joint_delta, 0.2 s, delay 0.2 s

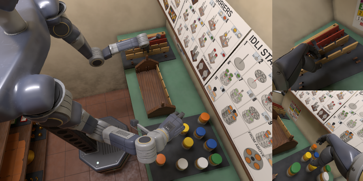R joints 5 16 32 108 45 -93 -55, 479 -264 242, 32 20 -93, 80 48 37, 71, tips 15 4 125, 23 90 126, 6 90 125, -10 40 66, -21 39 60. L joints 19 24 -16 71 -30 -81 91, 533 378 71, 20 -1 -98, -1 -100 0, 19, tips 15 -30 124, 24 -64 125, 6 -64 125, -10 -40 66, -21 -39 59. Torso joints 753. Base. Camera 308 -485 944, 6 52 -85, 97 -22 -6

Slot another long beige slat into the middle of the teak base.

R500500500500500500500501t500499500i500500500m500500500r499500500l500500500 L497495499469491529522490t500495500i500505500m500507500r500500500l501500500 B500500500
